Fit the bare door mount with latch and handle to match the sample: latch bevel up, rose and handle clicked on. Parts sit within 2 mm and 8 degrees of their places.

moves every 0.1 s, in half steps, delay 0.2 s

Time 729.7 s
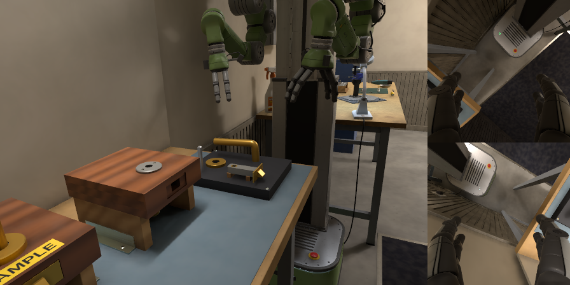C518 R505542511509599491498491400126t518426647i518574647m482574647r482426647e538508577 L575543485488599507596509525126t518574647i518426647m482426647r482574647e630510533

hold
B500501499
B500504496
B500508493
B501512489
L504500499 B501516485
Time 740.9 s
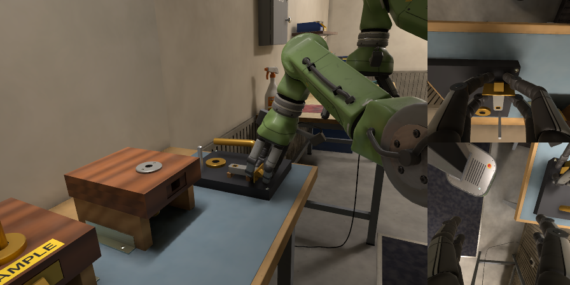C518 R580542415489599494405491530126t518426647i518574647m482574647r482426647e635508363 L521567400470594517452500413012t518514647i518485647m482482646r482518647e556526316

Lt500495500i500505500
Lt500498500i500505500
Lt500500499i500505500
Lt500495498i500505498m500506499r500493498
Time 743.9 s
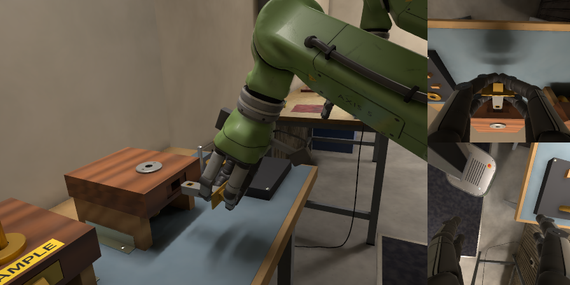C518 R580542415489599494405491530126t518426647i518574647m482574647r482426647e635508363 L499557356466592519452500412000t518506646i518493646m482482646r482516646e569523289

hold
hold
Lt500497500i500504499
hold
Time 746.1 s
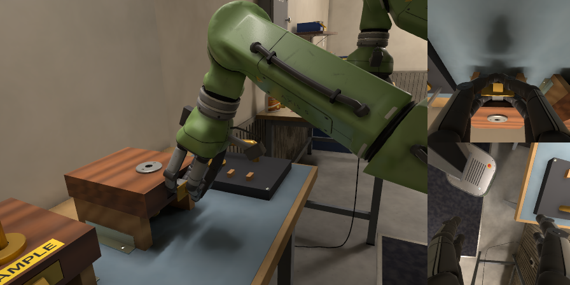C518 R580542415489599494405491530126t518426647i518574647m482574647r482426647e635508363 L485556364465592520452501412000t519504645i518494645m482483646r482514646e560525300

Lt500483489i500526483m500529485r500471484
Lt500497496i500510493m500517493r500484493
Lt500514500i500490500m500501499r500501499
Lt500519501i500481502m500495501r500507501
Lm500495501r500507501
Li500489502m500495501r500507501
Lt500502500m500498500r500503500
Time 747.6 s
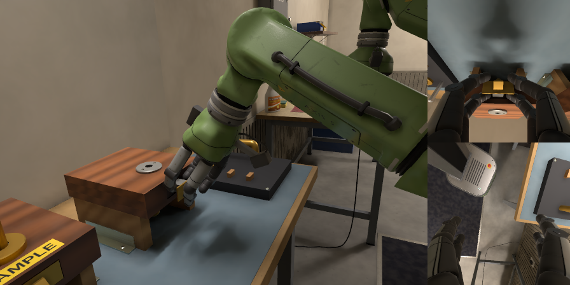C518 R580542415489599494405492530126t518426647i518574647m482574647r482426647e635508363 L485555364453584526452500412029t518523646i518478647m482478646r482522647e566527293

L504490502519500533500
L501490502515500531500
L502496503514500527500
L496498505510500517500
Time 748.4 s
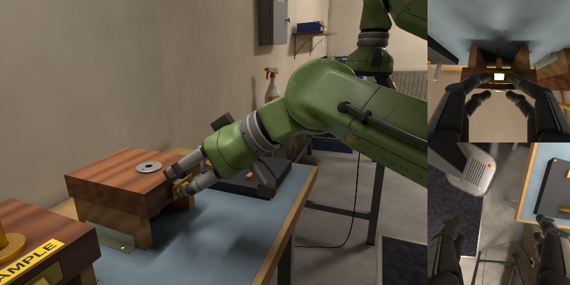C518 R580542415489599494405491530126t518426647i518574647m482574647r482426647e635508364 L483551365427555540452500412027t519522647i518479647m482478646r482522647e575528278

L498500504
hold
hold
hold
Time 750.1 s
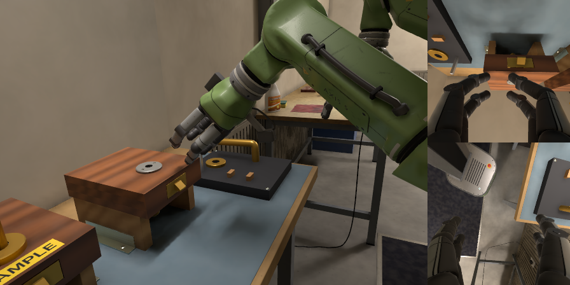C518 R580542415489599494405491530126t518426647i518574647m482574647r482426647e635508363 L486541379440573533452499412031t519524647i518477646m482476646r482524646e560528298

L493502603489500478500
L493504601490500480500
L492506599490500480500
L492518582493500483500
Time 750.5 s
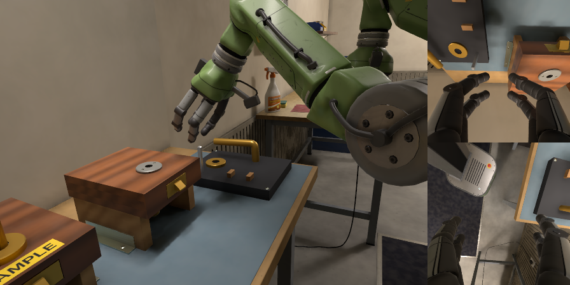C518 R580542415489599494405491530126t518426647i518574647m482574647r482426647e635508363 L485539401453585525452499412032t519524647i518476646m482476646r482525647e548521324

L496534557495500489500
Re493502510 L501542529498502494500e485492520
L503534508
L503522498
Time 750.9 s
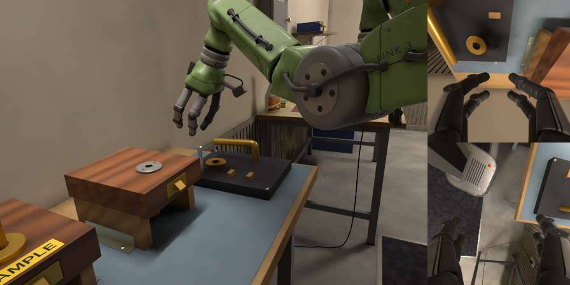C518 R580542415489599494405492530126t518426647i518574647m482574647r482426647e635508363 L484543418463591519453499412032t519524647i518476646m482476646r482525647e540513341

hold
L503504500
hold
hold
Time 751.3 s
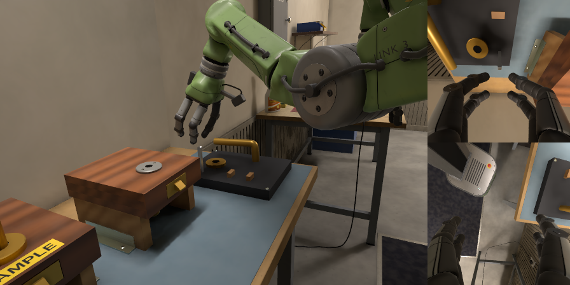C518 R580542415489599494405491530126t518426647i518574647m482574647r482426647e635509363 L484548419464591519452500412032t519524647i518476646m482476646r482525647e540513341

hold
hold
L503514498t500495500i500505500m500504500r500495500
L503528498
L503538498t500495500m500504500r500495500
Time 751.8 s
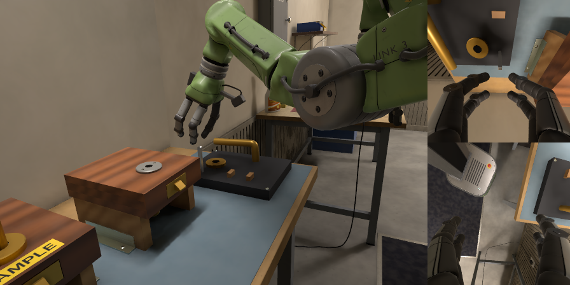C518 R580542415489599494405491530126t518426647i518574647m482574647r482426647e635509363 L484548419464591519452500412032t519524647i518476646m482476646r482525647e540514341

L502534499t500499500i500501500m500501500r500499500
L502526499t500495498i500506498m500506498r500494498
L503516498t500499500i500502500m500501500r500498500
L504508499t500497499i500505499m500504499r500495499
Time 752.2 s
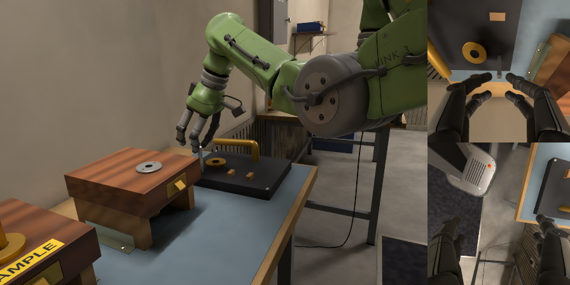C518 R580542415489599494405491530126t518426647i518574647m482574647r482426647e635509363 L483554419464591519452500412022t519519647i518480646m482479646r482520647e540516340

Lt500492497i500511496m500511496r500488496
L503500500t500499500i500501500m500500501r500499500
Lt500501502i500499502m500498502r500501502
Lt500500502i500499503m500499503r500501503
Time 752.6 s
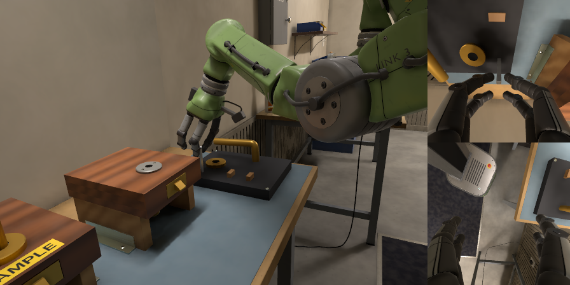C518 R580542415489599494405491530126t518426647i518574647m482574647r482426647e635509363 L483556419464591519452500412012t519515645i518486645m482485645r482514645e541517339

Lt500497501i500502501
Lt500495500i500505500m500505500r500495500
Lt500495500i500505500m500505500r500494500
Lt500495500i500505500m500505500r500494500
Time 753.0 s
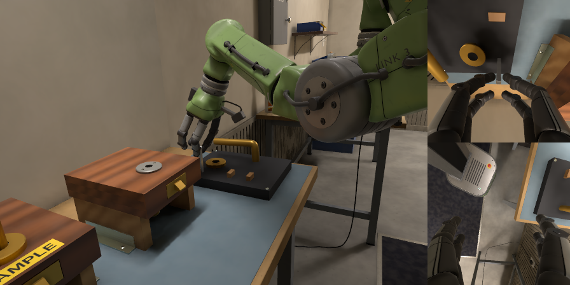C518 R580542415489599494405492530126t518426647i518574647m482574647r482426647e635509363 L483556419464591519452500412010t519513646i518487647m482485647r482513647e540517339

Lt499500500i500500499m500505500r500495500
Lt500501499i500500499m500505500r500496500
Lt500501499m500505500
Lt500492497i500511496m500508496r500491495
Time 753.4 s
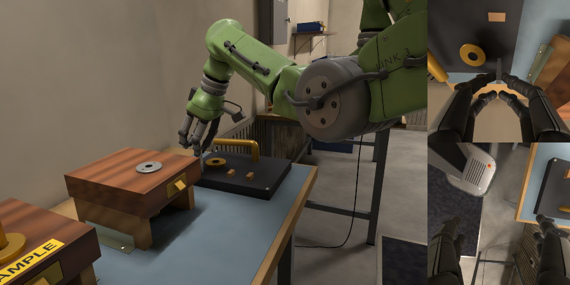C518 R580542415489599494405491530126t518426647i518574647m482574647r482426647e635509363 L483556419464591519452500412005t518510647i518489647m482491647r482507647e540517339

Lt500485494i500519492m500516491r500483490
Lt500482492i500525488m500521487r500477486
hold
Lr500479488
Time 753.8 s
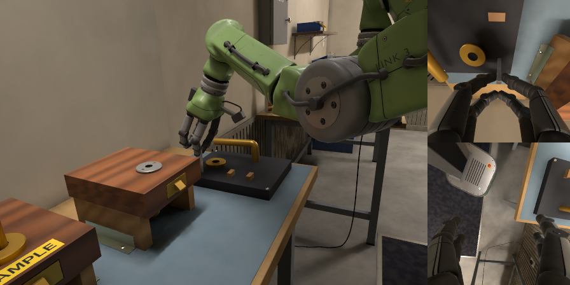C518 R580542415489599494405492530126t518426647i518574647m482574647r482426647e635509363 L483556419464591519452500412003t518509646i518490646m482493646r482505646e540517339

hold
hold
L503480500
L502456499
L500430497
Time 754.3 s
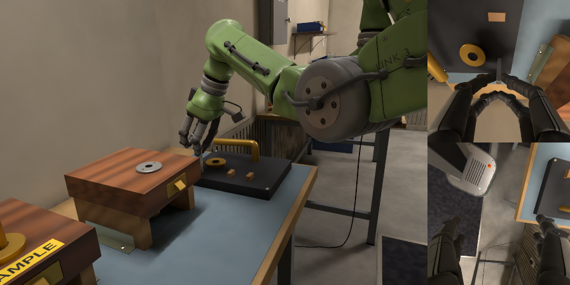C518 R580542415489599494405492530126t518426647i518574647m482574647r482426647e635509363 L483556419464591519452500412002t518509646i518491646m482494646r482504646e540517339

L499416491
L498404487500498500500
L494402482
L487410465
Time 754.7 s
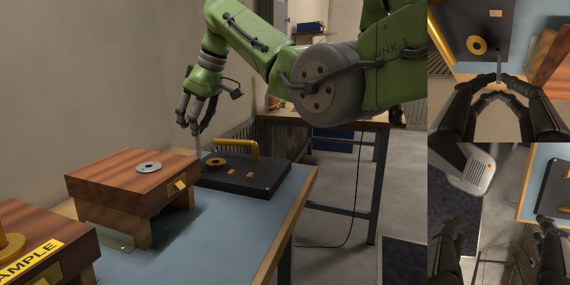C518 R580542415489599494405492530126t518426647i518574647m482574647r482426647e635509363 L483541418464591520452500412002t518509646i518491646m482494646r482504646e539513341

L476426443
L468452424
L460476410500500500500
L459494404
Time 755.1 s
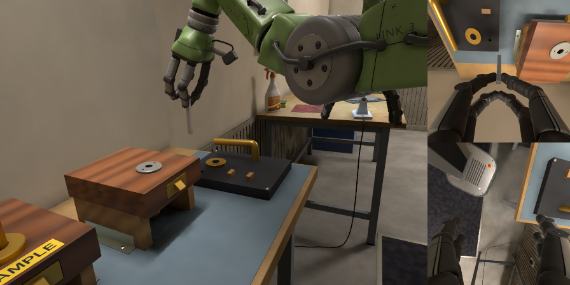C518 R580542415489599494405492530126t518426647i518574647m482574647r482426647e635509363 L479524409464591520452500412002t518509646i518491646m482494646r482504646e537506340

L459500404
L460500406
L464502412
L470514428
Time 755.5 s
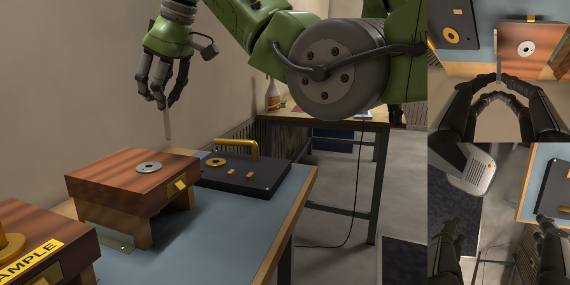C518 R580542415489599494405491530126t518426647i518574647m482574647r482426647e635509363 L469522390464591521452501412002t518509646i518491646m482494646r482504646e536507330

L480524448
L490526473
L500522490
hold
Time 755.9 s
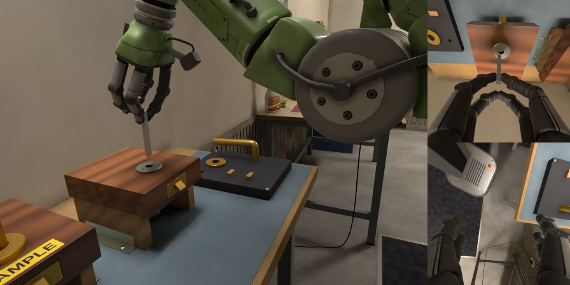C518 R580542415489599494405491530126t518426647i518574647m482574647r482426647e635509363 L463525376464591520452501412002t518509646i518491646m482494646r482504646e536510322

L504506499
hold
hold
hold
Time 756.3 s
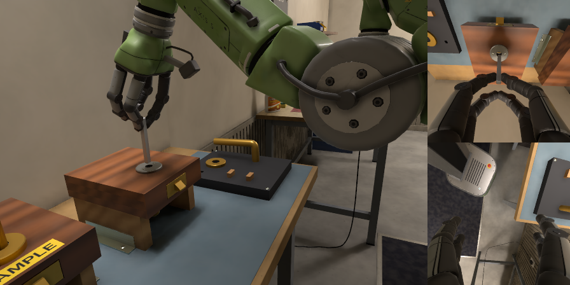C518 R580542415489599494405491530126t518426647i518574647m482574647r482426647e635509363 L463527376464591520452501412002t518509646i518491646m482494646r482504646e536512321

L504508502499500498500
L502516503
L504522502
L504522499
L504524499
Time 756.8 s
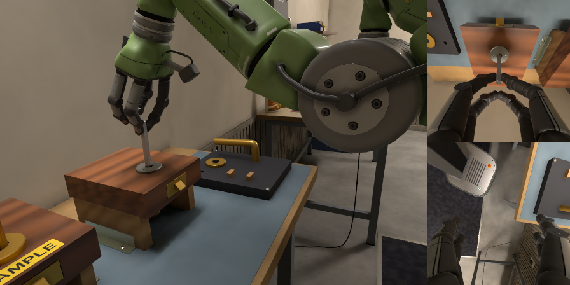C518 R580542415489599494405491530126t518426647i518574647m482574647r482426647e635509363 L463529376465592519452501412002t518509646i518491646m482494646r482504646e536512321

L504524499
L504528499
L504534499
L503538500
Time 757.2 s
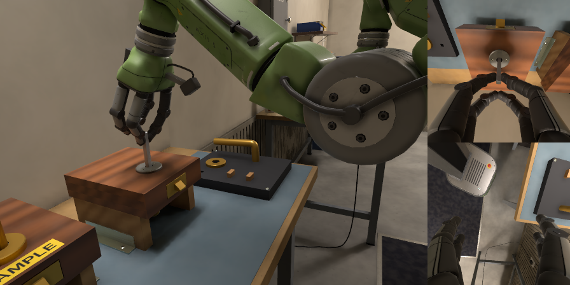C518 R580542415489599494405491530126t518426647i518574647m482574647r482426647e635509363 L463534376465592520452501412002t518509646i518491646m482494646r482504646e537515320

L503536500
L504530499
L504522499
L504512499
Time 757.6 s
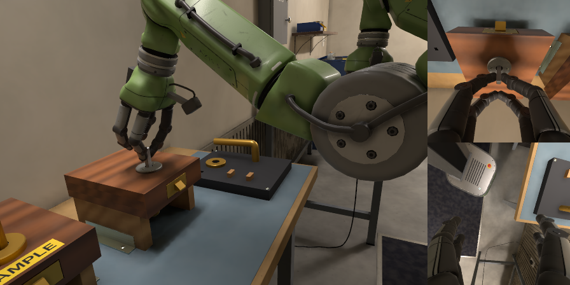C518 R580542415489599494405492530126t518426647i518574647m482574647r482426647e635509363 L463542376465592519452501412002t518509646i518491646m482494646r482504646e538518319

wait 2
Lt500488494i500519491m500515492r500484491
Lt500496499i500507498m500505498r500494498
Lt500501500i500499500m500499500r500501500
Lt500501500i500499500
Lt500502500i500498500m500499500r500502500
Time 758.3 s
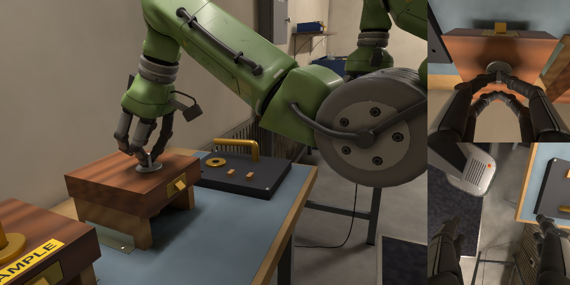C518 R580542415489599494405491530126t518426647i518574647m482574647r482426647e635509363 L463544376465592520452501412003t518510647i518490647m482493646r482504646e539519318

Li500498500m500498500r500502500
Lt500505500i500495500m500494500r500507500
Lt500507499i500493499m500493500r500509500
Lt500507499i500493499
Lt500503500i500498500r500505500
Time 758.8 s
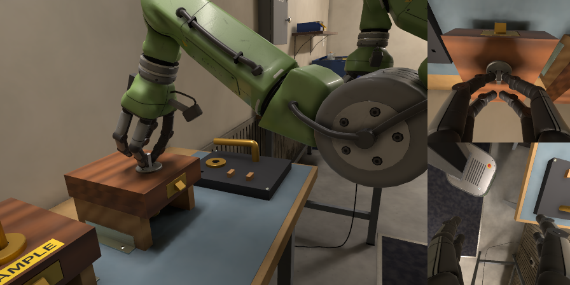C518 R580542415489599494405491530126t518426647i518574647m482574647r482426647e635509363 L463544376465592519452501412011t518514647i518486647m482489646r482510646e539519318

L504496499t500502500i500498500m500495500r500505500
L507474503500502500500t500506500i500493500m500491500r500510500
L509452509499508498500t500512500i500488500m500486500r500514500
L519458523497520495500t500513500i500487500m500486500r500514500
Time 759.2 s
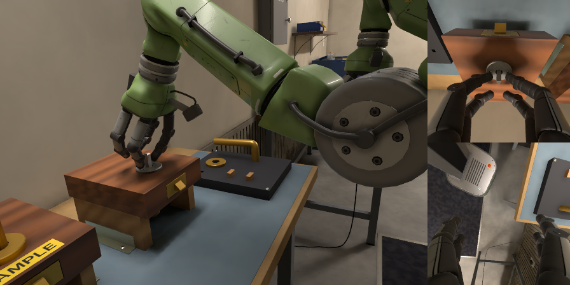C518 R580542415489599494405491530126t518426647i518574647m482574647r482426647e635509363 L463543376465592519452501412021t518519646i518481646m482483646r482517646e539519318

L527482535493530493500
L532496541490536493500
L533500543490538493500
L531500544491538494500
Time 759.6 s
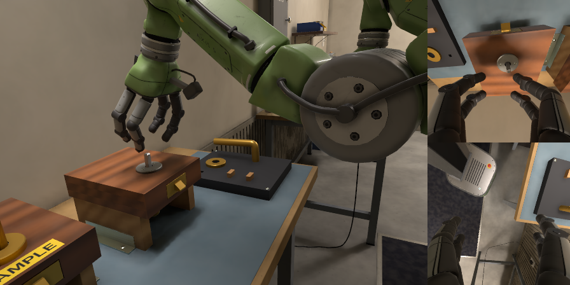C518 R580542415489599494405491530126t518426647i518574647m482574647r482426647e635509363 L467537381472594521439499421048t518533646i518468646m482468646r482532646e537515321

L533502543491538491500
L533500543491538491500
L533500543491538494500
L534504544491538494500
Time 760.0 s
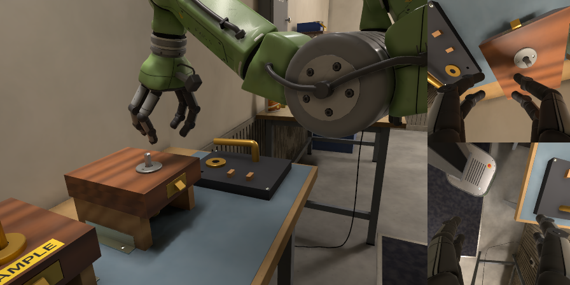C518 R580542415489599494405491530126t518426647i518574647m482574647r482426647e635509363 L473537390483596521420498441049t518533646i518468646m482467646r482533646e534510327

L534506544491538494500
L534508547491538494500
L533512550489538495500
L533516553490538497500
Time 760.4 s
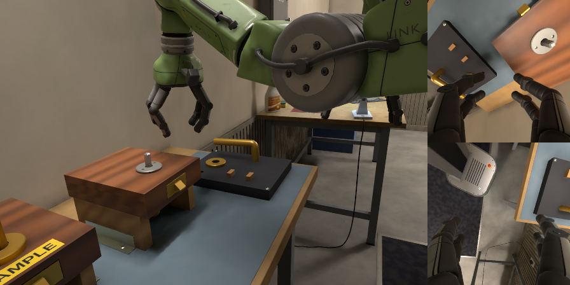C518 R580542415489599494405491530126t518426647i518574647m482574647r482426647e635509363 L480538400492598517406499465050t518533646i518467646m482467646r482533646e532506333

L534518554490538500500
L534522557490538500500
L534522557490538500500
L534522557490538500500
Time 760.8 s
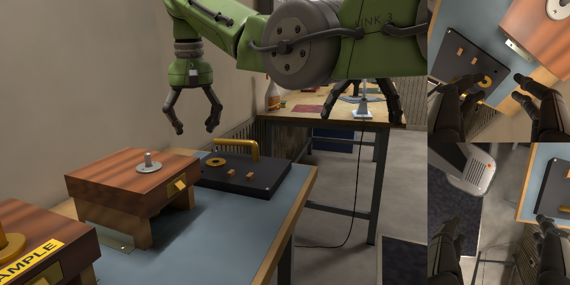C518 R580542415489599494405492530126t518426647i518574647m482574647r482426647e635509363 L486541411498599510400499492050t518533646i518467646m482467646r482533646e531501342

L534524557491538501500
L534532554493536500500
L531540547493530500500
L520550528496520501500
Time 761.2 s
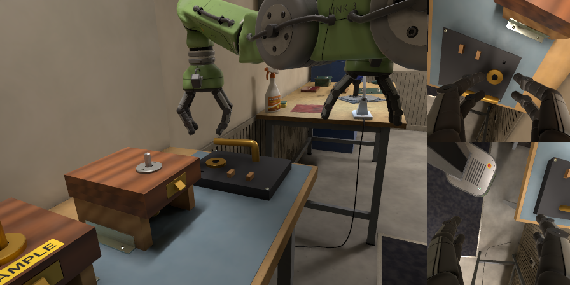C518 R580542415489599494405491530126t518426647i518574647m482574647r482426647e635509363 L493546423500600502402500520050t518533646i518467646m482467646r482533646e531496353

L511554512
L504546502
L502532499
L503516498
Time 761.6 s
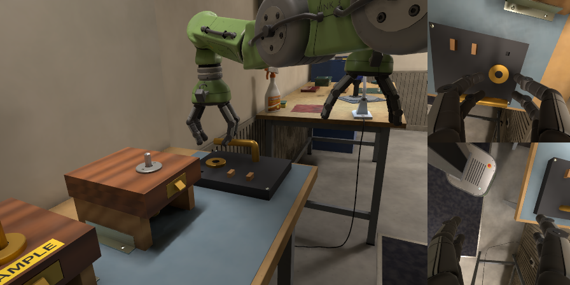C518 R580542415489599494405491530126t518426647i518574647m482574647r482426647e635509363 L496556428500600499405501532050t518533646i518467646m482467646r482533646e531496359

hold
hold
hold
hold
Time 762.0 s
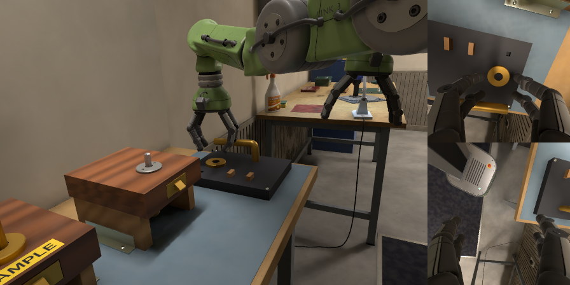C518 R580542415489599494405491530126t518426647i518574647m482574647r482426647e635509363 L496559428500600500405500532050t518533646i518467646m482467646r482533646e531498359

hold
L502500496
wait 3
L504516499
L503532498500502500500
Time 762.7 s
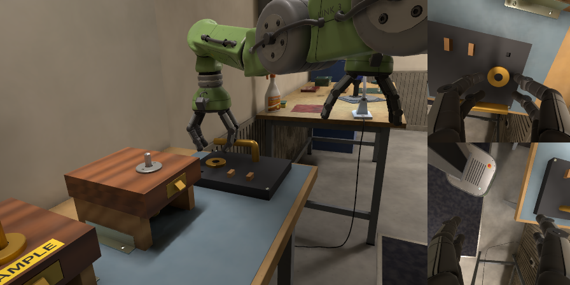C518 R580542415489599494405491530126t518426647i518574647m482574647r482426647e635509363 L496559428500600500405500531050t518533646i518467646m482467646r482533646e531498359

L503542498
L502540499
L503532498501500502500
L503522498
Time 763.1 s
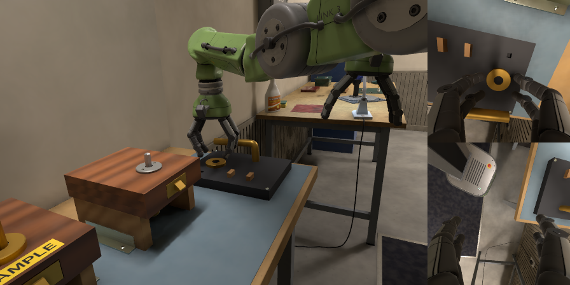C518 R580542415489599494405491530126t518426647i518574647m482574647r482426647e635509363 L496565428501600500405501532050t518533646i518467646m482467646r482533646e531500359

hold
L504504499
hold
Lt500498501i500502501m500502501r500498501
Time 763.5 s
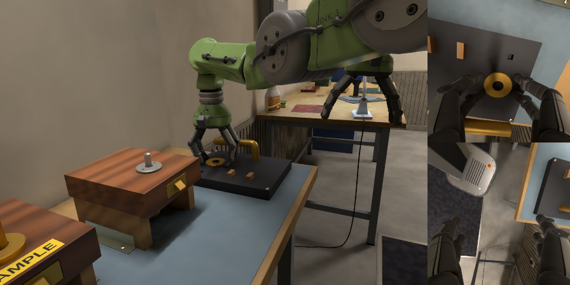C518 R580542415489599494405491530126t518426647i518574647m482574647r482426647e635509363 L495569428500600500405500532050t518533646i518467646m482467646r482532646e531502359

L503504498t500496501i500504501m500504501r500496501
Lt500495500r500495500
Lt500494500i500505500m500505500r500495500
Lt500494500i500505500m500506500r500494500
Lt500495500i500506500r500495500
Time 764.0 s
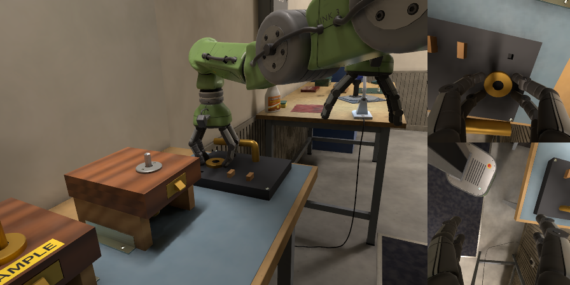C518 R580542415489599494405491530126t518426647i518574647m482574647r482426647e635509363 L496569428500600500405500532044t518530647i518469647m482469647r482530647e531502359

Lt500500499i500501500m500502500r500495500
Lt500492497i500511497m500512497r500489497
Lt500475490i500534486m500535486r500468486
Lt500462481i500551470m500551470r500451470
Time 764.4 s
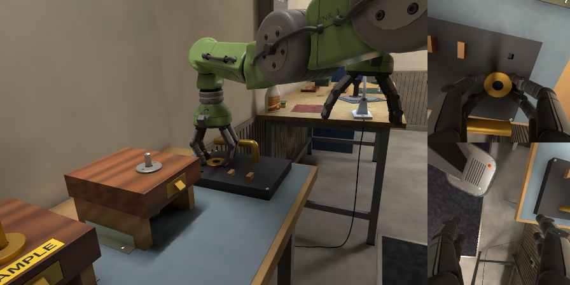C518 R580542415489599494405491530126t518426647i518574647m482574647r482426647e635509363 L496569428500600500405500532039t518526647i518471647m482472647r482525647e531502359

Lt500460477i500554464m500554463r500448464
Lt499464479i500552466m500551465
hold
hold
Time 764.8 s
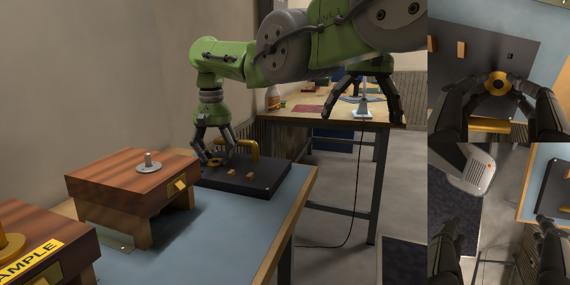C518 R580542415489599494405491530126t518426647i518574647m482574647r482426647e635509363 L495568428500600501405500532029t520520645i518475646m482477646r482522646e531502359

L503490498
L503468498
L501434502
L504412499
L505396497
L501392492
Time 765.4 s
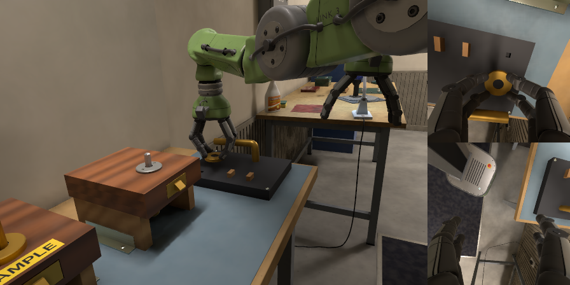C518 R580542415489599494405492530126t518426647i518574647m482574647r482426647e635509363 L495562428500600500405500532029t520520645i518475646m482477646r482522646e531500359

L487400472
L474416447
L461448422499500498500
L454474408
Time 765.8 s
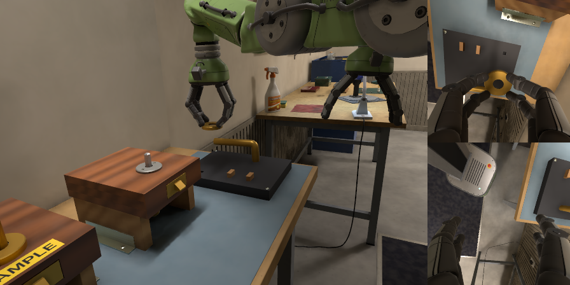C518 R580542415489599494405491530126t518426647i518574647m482574647r482426647e635509363 L494541426500600501405499532029t520520645i518475646m482477646r482522646e531491358

L451494400
L449498398
L449502398
L451502400
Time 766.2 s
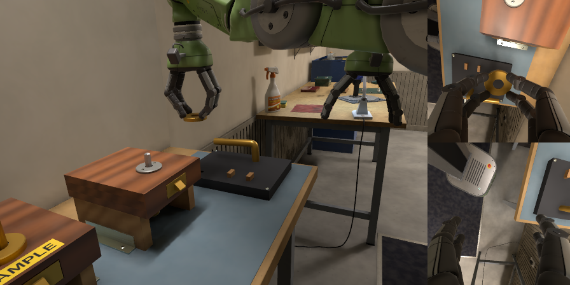C518 R580542415489599494405492530126t518426647i518574647m482574647r482426647e635509363 L484533409500600501405500532029t520520645i518475646m482477646r482522646e528490346

L451502400
L451502404
L459508419
L471514435
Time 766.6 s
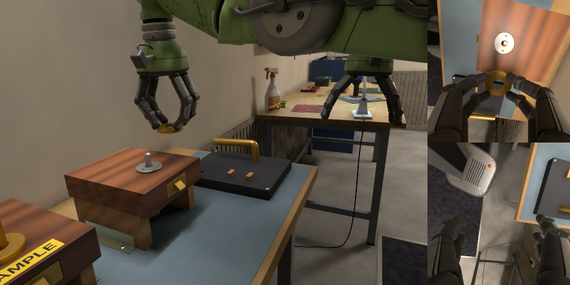C518 R580542415489599494405491530126t518426647i518574647m482574647r482426647e635509363 L473533389500600501405500532029t520520645i518475646m482477646r482522646e527491334

L485520462
L497520485
L502514496
hold
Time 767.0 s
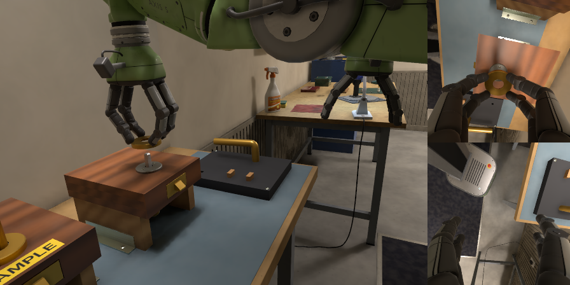C518 R580542415489599494405491530126t518426647i518574647m482574647r482426647e635509363 L466535375501600501405500532029t520520645i518475646m482477646r482522646e526493328

hold
hold
L506516501501500502500
L507530500500500503500
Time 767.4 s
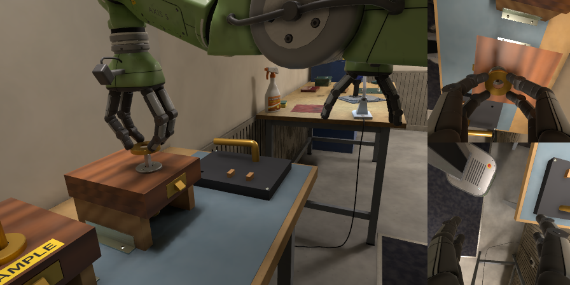C518 R580542415489599494405491530126t518426647i518574647m482574647r482426647e635509363 L466537375500600500405500532029t520520645i518475646m482477646r482522646e526494328

L507536500
L506532501
L504528499
L504524499
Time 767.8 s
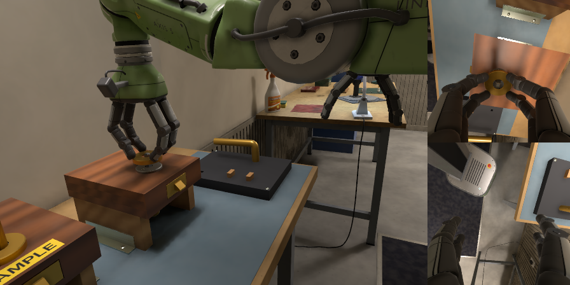C518 R580542415489599494405491530126t518426647i518574647m482574647r482426647e635509363 L466543375499600500405499532029t520520645i518475646m482477646r482522646e527497327

L504524499
L504530499
L503534500
L503540500
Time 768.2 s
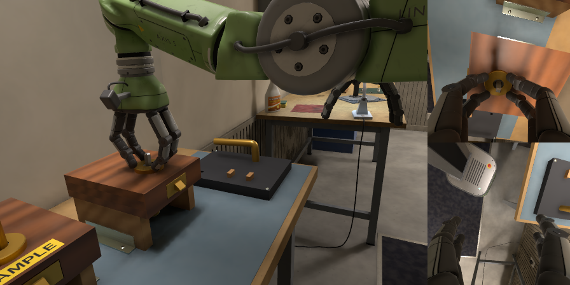C518 R580542415489599494405491529126t518426647i518574647m482574647r482426647e635509363 L466546375499600500405499532029t520520645i518475646m482477646r482522646e527500327

hold
L503538500
L504526499
L504512499
